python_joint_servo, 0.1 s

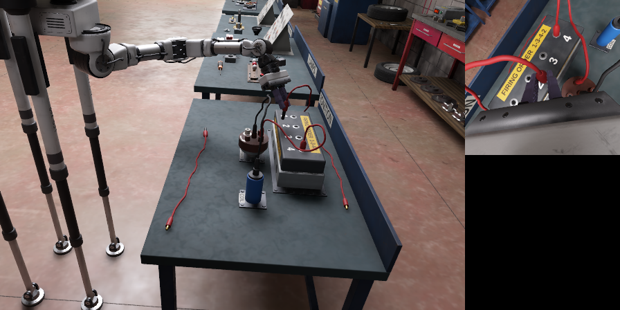R joints -54 86 79 82 -101 -62 24, 909 29 993, 43 -50 -75, -75 -66 1, 18. Torso joints 639. Base. Camera 732 -1163 1502, 0 85 -53, 100 4 6
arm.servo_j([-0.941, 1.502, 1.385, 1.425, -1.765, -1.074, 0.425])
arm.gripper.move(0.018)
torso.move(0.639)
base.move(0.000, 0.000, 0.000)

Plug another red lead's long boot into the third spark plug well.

arm.servo_j([-0.815, 1.476, 1.350, 1.272, -1.822, -1.074, 0.580])
arm.gripper.move(0.000)
torso.move(0.642)
